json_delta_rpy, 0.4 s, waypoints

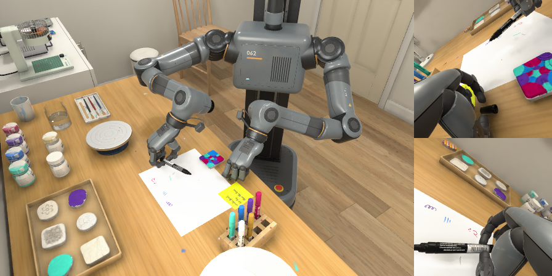R 603 -270 39, 2 2 -100, 63 -78 0, 0, tips 15 33 107, 25 55 108, 6 44 65, -12 43 110. L 573 -43 0, 4 -4 -100, -90 43 -5, 10, tips 17 -28 108, 26 -65 109, 6 -44 74, -13 -40 66. Camera 1234 49 708, -74 -21 -64, -24 97 -3

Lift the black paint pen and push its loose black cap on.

{"right": {"position": {"x": 0.2, "y": -0.8, "z": 0.7}, "rotation": {"roll": 0.8, "pitch": -0.3, "yaw": 0.0}, "thumb": {"thumb_x": 4.2, "thumb_y": 14.1, "thumb_z": -6.5}, "index": {"index_x": -0.9, "index_y": -12.5, "index_z": -8.0}, "middle": {"middle_x": 0.0, "middle_y": 0.0, "middle_z": 0.7}, "ring": {"ring_x": 0.1, "ring_y": 0.2, "ring_z": 0.1}}, "left": {"position": {"x": -1.9, "y": -0.4, "z": 0.0}, "rotation": {"roll": 0.0, "pitch": 0.0, "yaw": -1.5}, "grip": 0.06, "thumb": {"thumb_x": 0.9, "thumb_y": -4.6, "thumb_z": -0.1}, "index": {"index_x": 0.0, "index_y": 5.0, "index_z": -1.0}, "middle": {"middle_x": 0.0, "middle_y": 0.2, "middle_z": 0.9}, "ring": {"ring_x": 0.0, "ring_y": 0.0, "ring_z": 0.5}}}
